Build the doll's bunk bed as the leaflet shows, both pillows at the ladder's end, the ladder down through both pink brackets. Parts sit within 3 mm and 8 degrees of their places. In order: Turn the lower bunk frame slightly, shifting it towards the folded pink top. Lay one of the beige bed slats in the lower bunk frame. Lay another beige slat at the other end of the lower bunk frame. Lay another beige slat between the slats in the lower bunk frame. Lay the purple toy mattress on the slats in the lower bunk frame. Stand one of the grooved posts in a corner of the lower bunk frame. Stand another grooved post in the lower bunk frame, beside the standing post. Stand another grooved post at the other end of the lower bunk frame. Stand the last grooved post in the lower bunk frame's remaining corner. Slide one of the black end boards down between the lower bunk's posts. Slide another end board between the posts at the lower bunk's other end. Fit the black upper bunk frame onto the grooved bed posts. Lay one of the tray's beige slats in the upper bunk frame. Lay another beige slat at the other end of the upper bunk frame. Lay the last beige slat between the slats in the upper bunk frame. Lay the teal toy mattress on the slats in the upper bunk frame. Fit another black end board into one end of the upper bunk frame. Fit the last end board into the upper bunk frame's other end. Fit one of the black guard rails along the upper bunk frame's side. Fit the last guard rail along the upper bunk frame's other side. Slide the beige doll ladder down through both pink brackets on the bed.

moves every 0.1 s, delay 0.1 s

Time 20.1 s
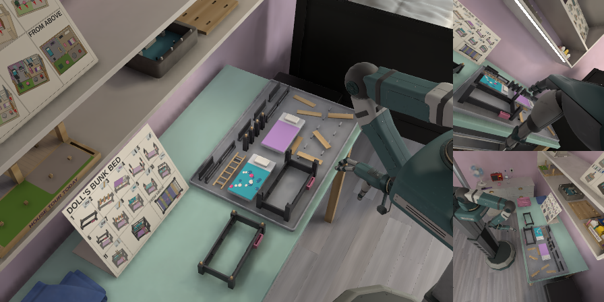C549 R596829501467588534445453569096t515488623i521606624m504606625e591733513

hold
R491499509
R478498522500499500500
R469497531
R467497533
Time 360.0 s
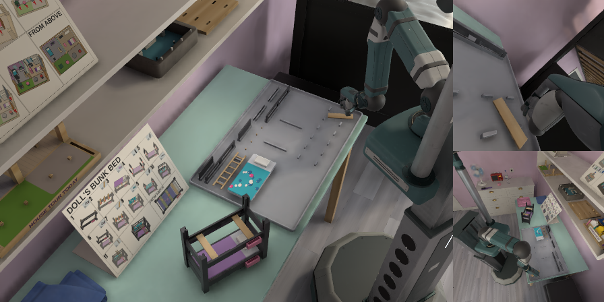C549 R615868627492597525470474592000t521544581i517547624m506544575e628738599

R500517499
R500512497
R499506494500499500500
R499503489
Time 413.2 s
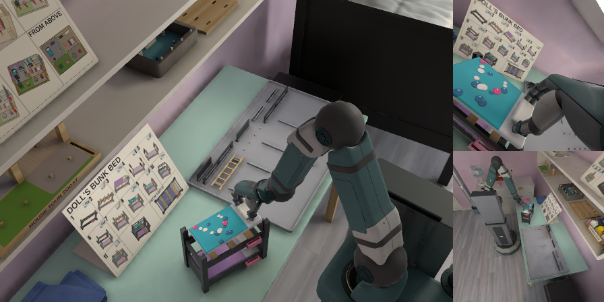C549 R510821470493600498442498581049t514509625i520573625m503573624e554687426

R499516500499501501500
R500516499
R500516499
R500514500
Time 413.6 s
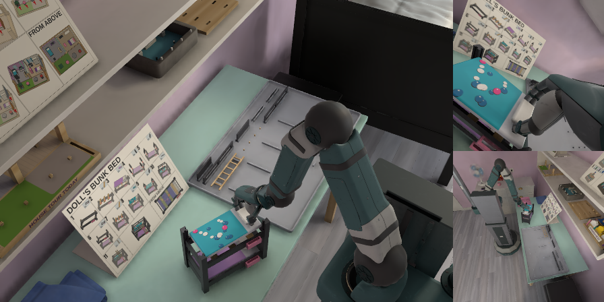C549 R510828470493600497443498582049t514509625i520573625m503573624e549692432

R499509500
hold
hold
hold
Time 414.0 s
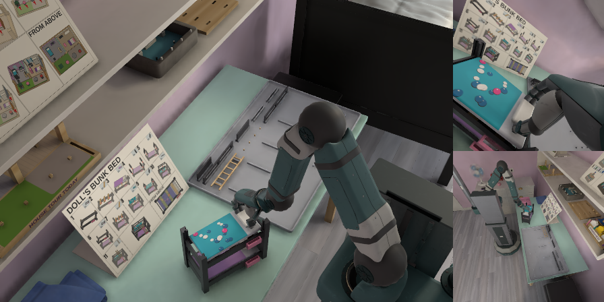C549 R510831470493600497443498582049t514509625i520573625m503573624e548693433

hold
R500500499500501501500
R500500498
R500500498499501501500
hold
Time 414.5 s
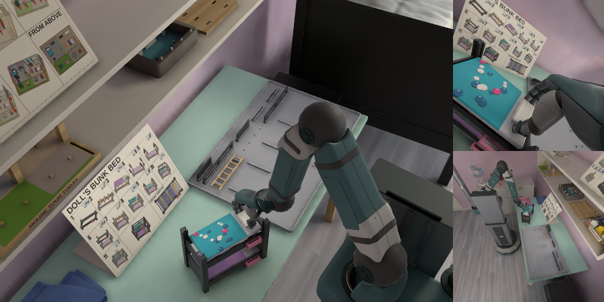C549 R510831470492600497444498583049t514509625i520573625m503573624e548694433

hold
R499503500
R499507500
R499509500
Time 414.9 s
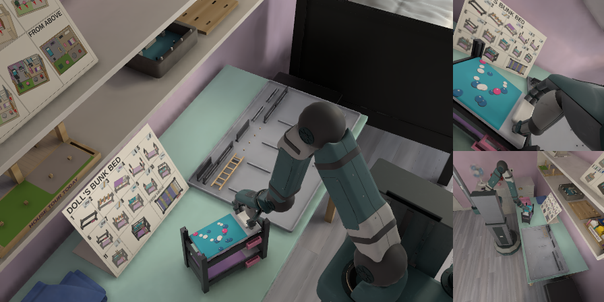C549 R510832470492600497444498583049t514509625i520573625m503573624e547695434

R499508499
R499504499
hold
hold
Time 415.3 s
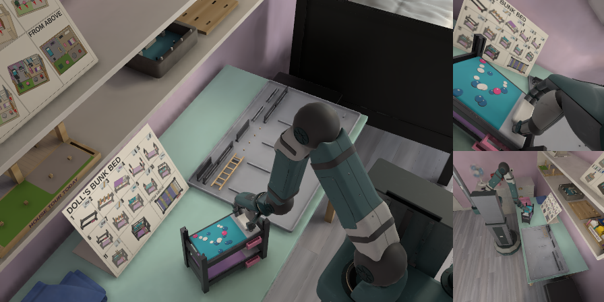C549 R510834470492600496444498583049t514509625i520573625m503573625e545697436

Rt502530495i501480494m501490497
Rt500510500i500493499m500497500
Rt500499500i500501500m500501500
Rt500497500i499504500m499503500
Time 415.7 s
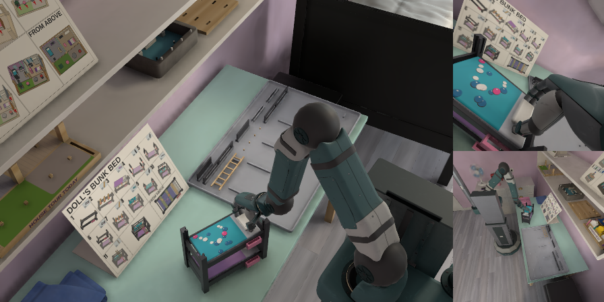C549 R510834470492600496444498583052t514507625i520574625m503574625e545697436

Rt500496500i499505500m500505500
Rt501498500i500510500m500509500
Rt501501500i501507500
R500493500t501505500m501505501
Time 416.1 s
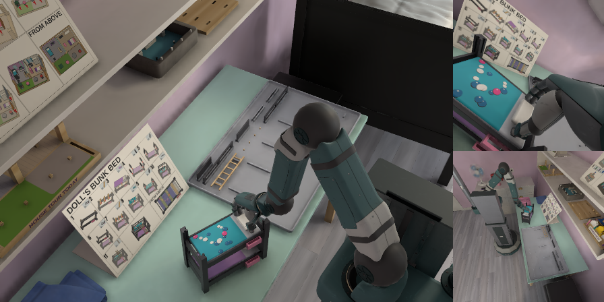C549 R510834470492600496444498583063t514504625i520583626m503582625e545697436

R500485500t501506500
R500475500m501500500
R500469499
R500466500
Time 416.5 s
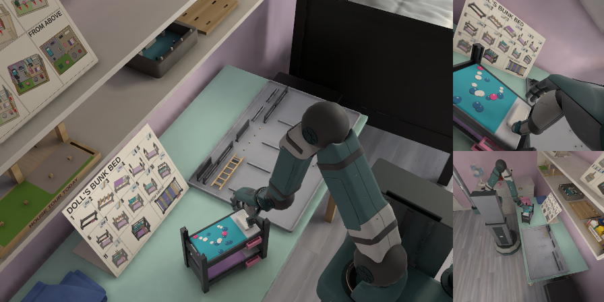C549 R510825470491600497444498583059t515509625i521583625m504583625e551689429

R500468500
R500480500
hold
hold
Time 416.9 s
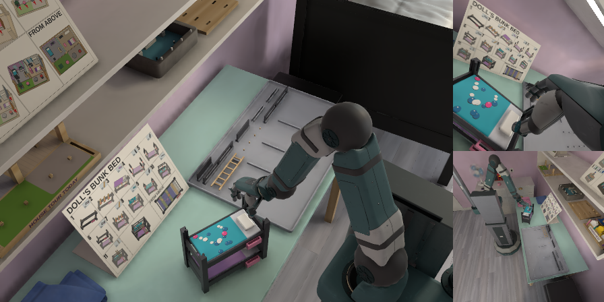C549 R510816470492600497444498583059t515510625i521583625m504583625e557684422

hold
hold
Rt500498500i501503500m500502500
Rt500491501i501510501m500507501
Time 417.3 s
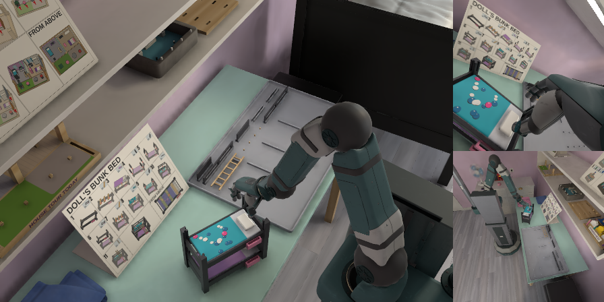C549 R510816470492600496444498583059t515510625i521584625m504583625e557684422

Rt500484500i502518500m501515501
Rt500481498i502517499m502519500
Ri502509498m502516499
Ri501505499
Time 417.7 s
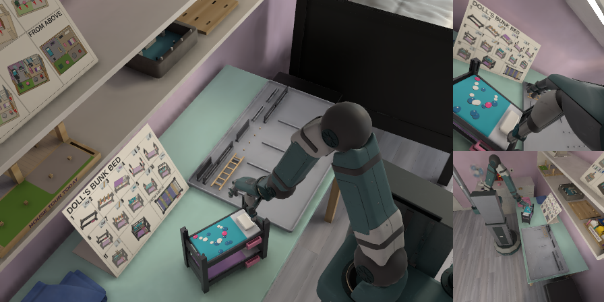C549 R510816470492600496444498583096t515491624i523603625m506603626e557684423

hold
hold
hold
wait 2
B496500501
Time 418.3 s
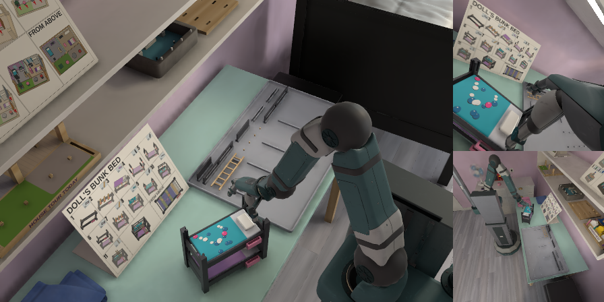C549 R510816470492600496444498583096t515488623i524606624m506606625e557684423

B487500501
B475500502
B465500502
B456500502
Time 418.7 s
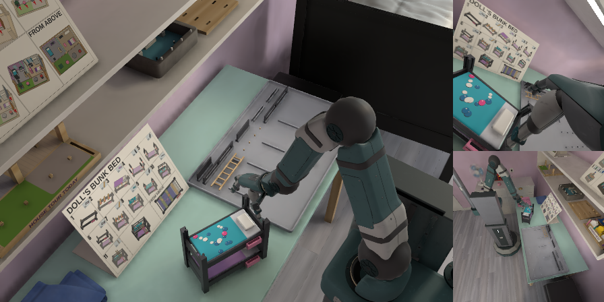C549 R515816477492600496443498582096t515488623i524606624m506606625e562684430

B447500503
B441500505
B437500506
B434500506
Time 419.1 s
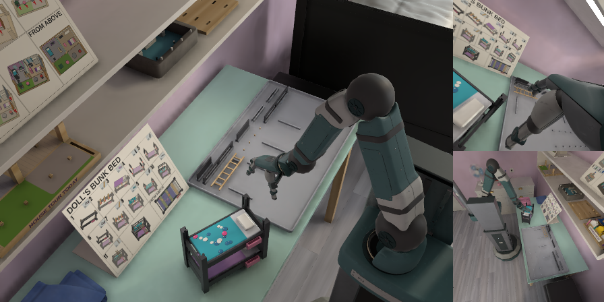C549 R529816496492600496442498582096t515488623i524606624m506606625e577684449

B433500506
B435500507
B438500507
B443500506
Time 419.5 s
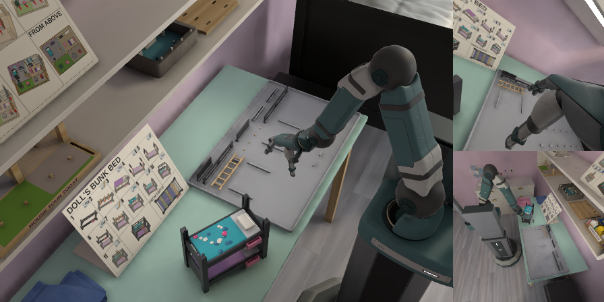C549 R544816517492600496441498581096t515488623i524606624m506606625e593684472

B450500505
B458500504
B467500504
B478500502
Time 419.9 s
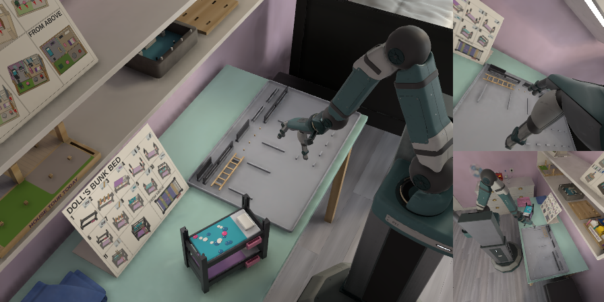C549 R554816532492600496440498580096t515488623i524606624m506606625e603684487

B490500501
hold
hold
hold
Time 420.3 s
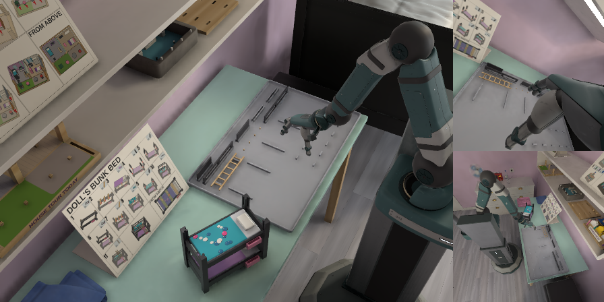C549 R555816533492600496440498580096t515488623i524606624m506606625e604684489

hold
hold
hold
hold
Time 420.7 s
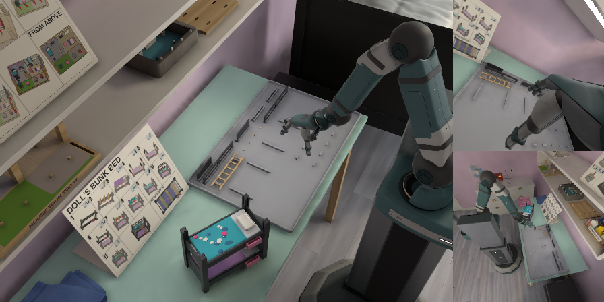C549 R555816533492600496440498580096t515488623i524606624m506606625e604684489

R490509516502498498500t500512501i500490501m500492500
R479518531504495497500t500516501i500485501m500488500
R474522538504494496500t500515501i500487500m500488500
R474521538504494496500t500512500i500489500m500488500
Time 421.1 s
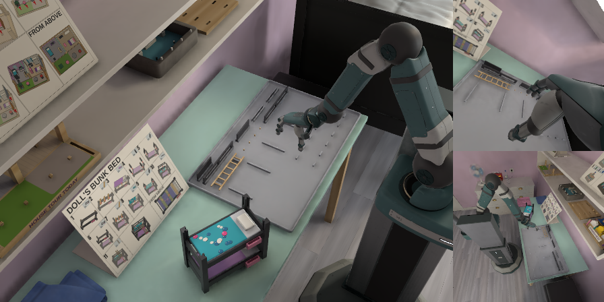C549 R548822544496600499435498576076t515502624i524592625m506595625e598691497

R476520537505494497500t500513500i500488500m500488500
R476520537505494497500t500513500i500487500m500488500
R475521538505494496500t500512500i500488500m500488500
R475521538505494496500t500510500i500488500m500488500
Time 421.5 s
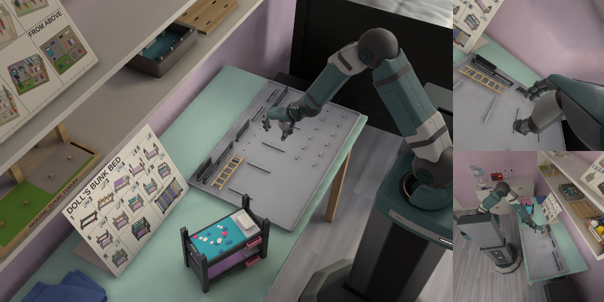C549 R537831561502600505428498570047t515517624i524577625m506581625e590703507

R476521537505494497500t500509500i500488500m500488500
R476521537505494497500t500509500i500492500m500488500
R475521538505494496500t500505500i500495500m500495500
R475520538505493496500t500503500i500497500m500495500
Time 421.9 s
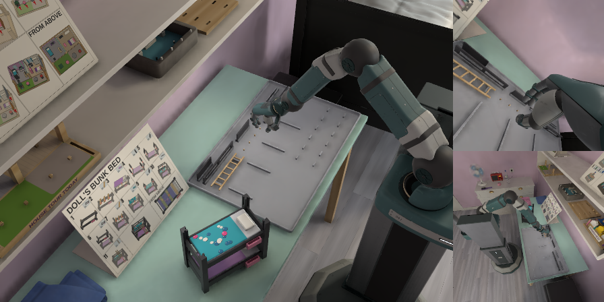C549 R527841577507599512422498563025t515527625i524566625m506567625e583718516

R475520537505493496500t500502499m500498499
R475521537505494497500t501514496i499493498m500493498
R476522537505494497500t500505499i500497499m500498499
R478522534505494497500t501513496i499493498m500494498
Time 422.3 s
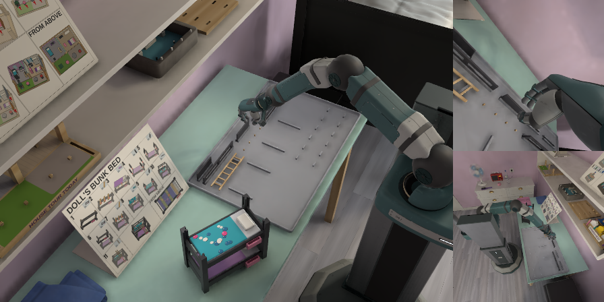C549 R517850594512598518416500555011t516535622i523561624m506562624e579738522

R485525523503496498500t500498501i500500501m500500501
R492526511502498500500t500507498i500497499m500496499
R497517504t499491503i501505501m500503502
hold
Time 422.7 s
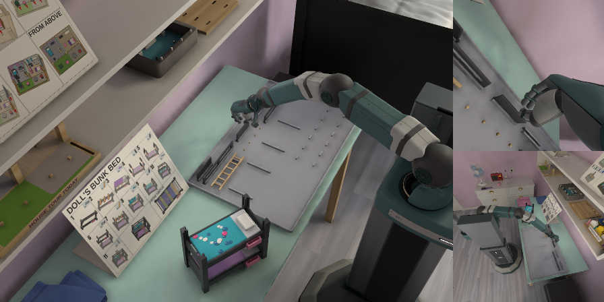C549 R513860600513597522414500551006t516538622i523559624m506560624e578753524

hold
R500500500
R500501500
R500508499
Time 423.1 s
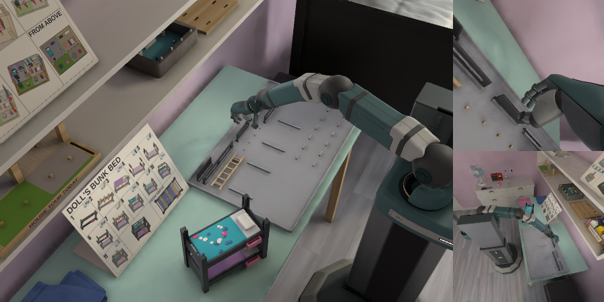C549 R513860600513597522414500551018t515530624i524563625m506563625e578753524

R500514498
R500515499
R500513500
R500512500
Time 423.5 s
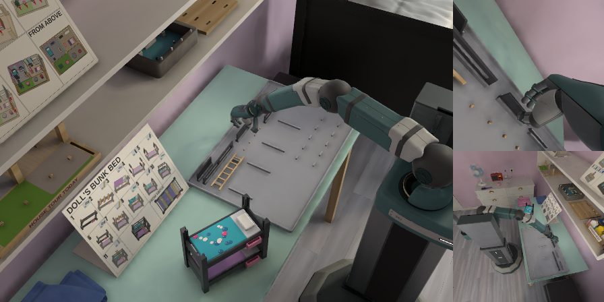C549 R513866600513597522414500551018t515530624i524563625m506563625e577759524

R500511500
R500507500
hold
hold
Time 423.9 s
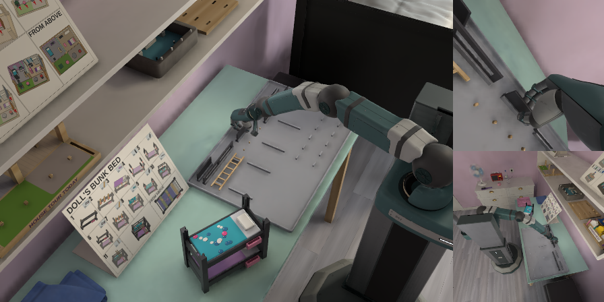C549 R513869600513597522414500551018t515530624i524563625m506563625e578762524

Rt500506500i500496500m500495500
hold
Rm500495500
Rt500505500i500496500m500495500
Rt500505500i500496500m500495500
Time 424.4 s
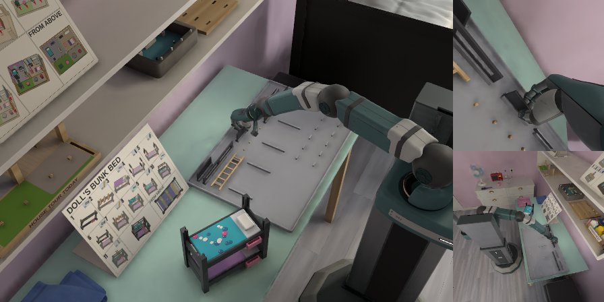C549 R513869600513597522414500551008t515535624i524559625m506558625e577762524

Ri500496500m500495500
Rt500500499i500496501m500499500
Rt500500499i500496500
Ri500495500
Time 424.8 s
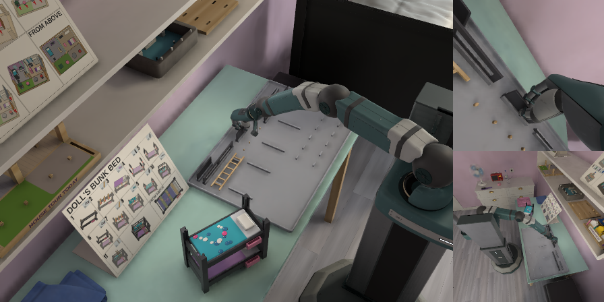C549 R513869600513597522414500551003t515537625i524555626m506555626e577762524

Rt501510498i499497498m500495498
Rt502518494i498494497m500491496
Rt502523491i497492495m499489494
R500499500
